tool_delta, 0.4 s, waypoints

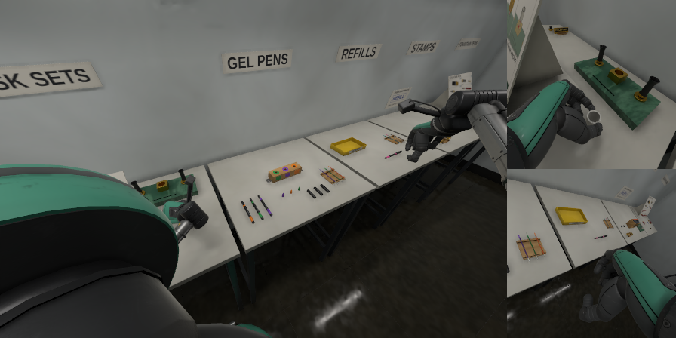R 486 314 446, 0 100 -1, 50 0 87, 26, tips 16 19 107, 16 76 108, 6 43 75, -10 40 66, -22 39 60. L -289 526 433, -5 70 71, 100 0 7, 13, tips 15 -26 124, 15 -64 125, 6 -44 67, -10 -40 59, -21 -40 54. Base. Head 35 38. Camera 581, -1 63 78, 100 2 0

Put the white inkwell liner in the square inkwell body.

R500500500500500500501t500500500i500500500m500500500r500500500l500500500 L566476473510500490487t501492498i501507498m500499497r500499499l500499498 E500500
